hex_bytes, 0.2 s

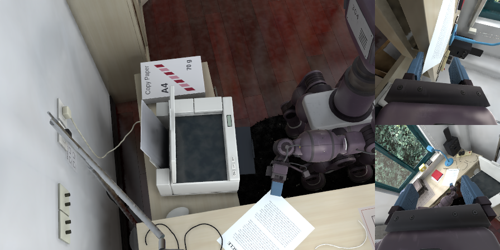R 208 826 867, -21 33 -92, -86 38 33, 94. L 230 1495 482, -23 33 -91, -11 -94 -32, 57. Camera 1658, -6 88 46, 100 7 0

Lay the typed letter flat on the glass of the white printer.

8008008008008008000007FA80980180280F7FDD1A
